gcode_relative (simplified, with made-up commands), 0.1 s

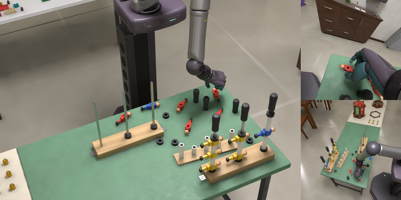R 424 168 67, -30 8 -95, 27 96 0, 22, tips 15 21 125, 15 73 125, 6 44 74, -10 40 67, -21 39 60. Base. Camera 1781 -709 1464, -68 28 -68, 41 91 -4

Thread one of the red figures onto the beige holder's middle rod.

G91 G1 X0.0 Y0.0 Z0.0 A0.0 B0.0 C0.0 S21.4
